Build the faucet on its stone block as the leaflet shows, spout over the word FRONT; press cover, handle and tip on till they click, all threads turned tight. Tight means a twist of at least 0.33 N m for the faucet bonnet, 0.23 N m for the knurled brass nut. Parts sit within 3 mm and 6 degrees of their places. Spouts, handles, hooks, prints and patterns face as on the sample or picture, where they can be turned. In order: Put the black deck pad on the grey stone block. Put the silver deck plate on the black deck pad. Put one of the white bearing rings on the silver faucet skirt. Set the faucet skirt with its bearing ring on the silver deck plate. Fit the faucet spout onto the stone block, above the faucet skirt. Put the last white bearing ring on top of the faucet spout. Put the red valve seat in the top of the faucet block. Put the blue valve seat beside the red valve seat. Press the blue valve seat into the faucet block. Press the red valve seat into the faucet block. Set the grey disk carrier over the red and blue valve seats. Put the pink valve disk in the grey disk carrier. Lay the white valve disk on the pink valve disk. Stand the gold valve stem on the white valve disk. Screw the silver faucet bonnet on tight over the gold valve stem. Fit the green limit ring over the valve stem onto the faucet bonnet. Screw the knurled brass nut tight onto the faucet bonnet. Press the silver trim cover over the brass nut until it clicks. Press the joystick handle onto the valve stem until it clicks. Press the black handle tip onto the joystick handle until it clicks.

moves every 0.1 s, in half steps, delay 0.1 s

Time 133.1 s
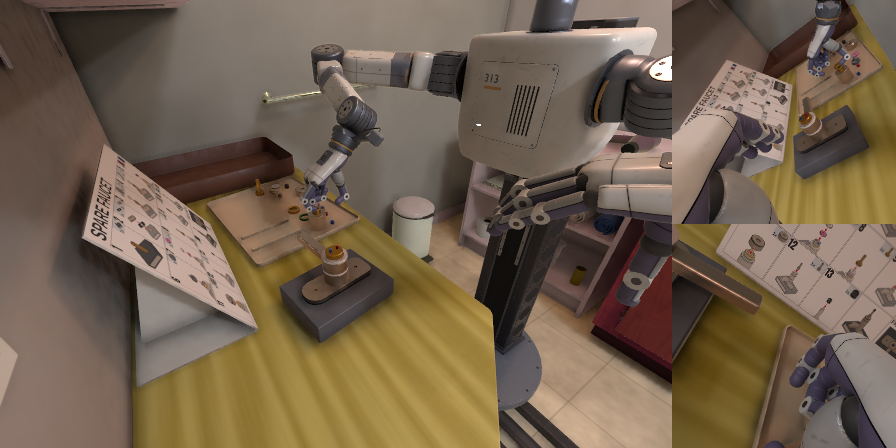C533 R488593414502600496413499451031t516515608i516579608m506544574r490540566l478540558e492524505 L553549309477595522568531434096t515512623i521394624m504394625r487393622l472396602e650542298

R487530621504498502500
R489540615504498502500l500499501
R490554602504498502500
R495564566504500502500
R497562532
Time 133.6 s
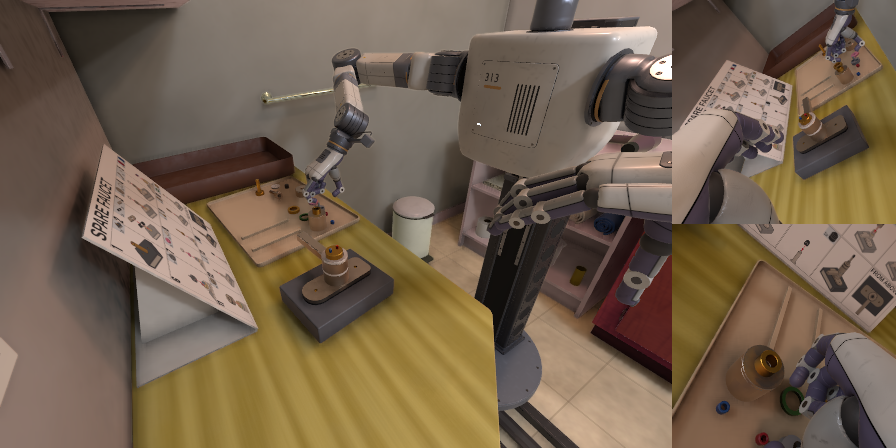C533 R486604442500600499414499449031t516515608i516579608m506544574r490540566l478539560e510531534 L553549309477595522568531434096t515512623i521394624m504394625r487393622l472396602e650542298

R498540506
R498518500
hold
hold
hold
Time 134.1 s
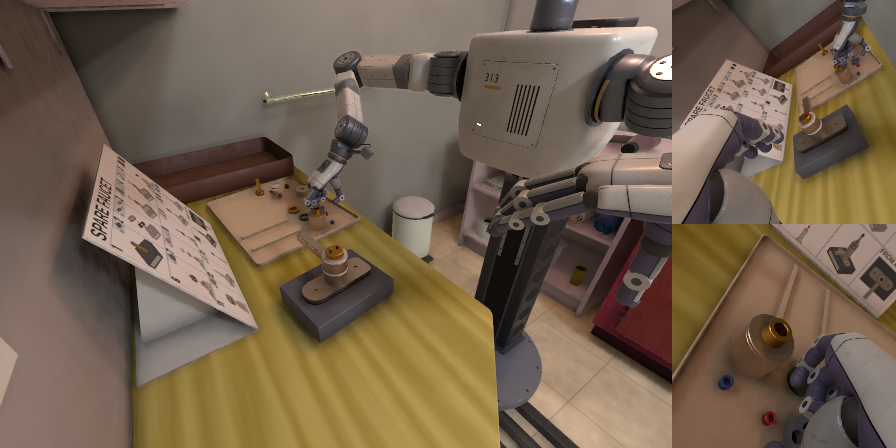C533 R486609443500600500414500450031t516515608i516579608m506544574r490540566l478539560e510532534 L553549309477595522568531434096t515512623i521394624m504394625r487393622l472396602e650542298

R500502498t502511498i502488499
R498506498
R498510498500498500500t501509499i501489499
R498512500t500507500
R500514500i500496500
